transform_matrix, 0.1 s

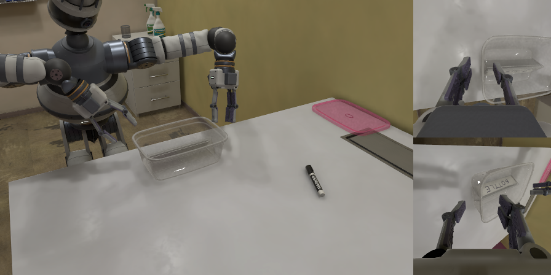R 386 44 140, 17 58 -79, -1 81 59, 68. L 431 356 131, 34 -20 -92, 4 -97 23, 46. Camera 1282 -108 625, -78 37 -51, 43 90 0
right matrix: -0.986 -0.007 0.168 0.386 0.094 0.807 0.583 0.044 -0.139 0.591 -0.795 0.140; gripper: 0.068
left matrix: 0.938 0.039 0.344 0.431 0.114 -0.973 -0.202 0.356 0.327 0.228 -0.917 0.131; gripper: 0.046

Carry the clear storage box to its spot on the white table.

right matrix: -0.986 -0.014 0.166 0.385 0.087 0.806 0.585 0.042 -0.142 0.591 -0.794 0.137
left matrix: 0.938 0.037 0.345 0.431 0.113 -0.972 -0.205 0.353 0.328 0.232 -0.916 0.131
